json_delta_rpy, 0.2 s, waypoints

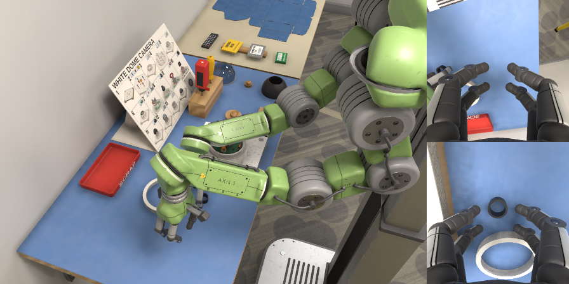R 462 113 23, -1 0 -100, -11 99 0, 53, tips 18 -34 147, 18 35 147, -18 34 146, -18 -34 147. L 435 327 169, 0 0 -100, 26 97 0, 27, tips 19 22 147, 18 -22 146, -18 -21 146, -18 22 147. Base. Camera 195 798 1042, 21 -66 -72, -95 -32 2

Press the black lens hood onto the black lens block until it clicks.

{"right": {"position": {"x": -0.2, "y": -0.4, "z": -6.0}, "rotation": {"roll": 0.1, "pitch": -0.2, "yaw": 0.0}, "thumb": {"thumb_x": 0.0, "thumb_y": 0.2, "thumb_z": 0.0}, "index": {"index_x": 0.0, "index_y": 0.1, "index_z": -0.1}, "middle": {"middle_x": 0.0, "middle_y": 0.3, "middle_z": 0.4}, "ring": {"ring_x": 0.0, "ring_y": 0.5, "ring_z": -0.1}}, "left": {"position": {"x": 0.1, "y": -1.2, "z": 0.3}, "thumb": {"thumb_x": 0.0, "thumb_y": 0.8, "thumb_z": -0.2}, "index": {"index_x": 0.0, "index_y": -0.1, "index_z": -0.5}, "middle": {"middle_x": 0.0, "middle_y": 0.4, "middle_z": 0.0}, "ring": {"ring_x": 0.0, "ring_y": -0.2, "ring_z": 0.0}}, "base": {"forward": 0.2, "left": -0.2, "turn_left": 0.0}}
